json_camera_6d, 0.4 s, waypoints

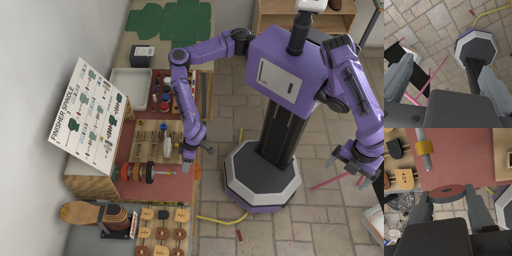R -28 161 1384, -19 72 67, 7 -67 74, 47. L 451 136 929, 4 57 82, -73 -55 42, 94. Camera 1347, -4 -57 -82
{"right": {"position": [-0.028, 0.161, 1.384], "rotation": [-0.980, -0.183, -0.076, 0.068, -0.668, 0.741], "gripper": 0.047}, "left": {"position": [0.451, 0.136, 0.929], "rotation": [-0.686, 0.609, -0.398, -0.727, -0.546, 0.416], "gripper": 0.094}}

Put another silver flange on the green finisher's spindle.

{"right": {"position": [-0.028, 0.196, 1.386], "rotation": [-0.979, -0.190, -0.075, 0.066, -0.643, 0.763], "gripper": 0.036}, "left": {"position": [0.451, 0.135, 0.929], "rotation": [-0.685, 0.611, -0.398, -0.728, -0.546, 0.415], "gripper": 0.094}}
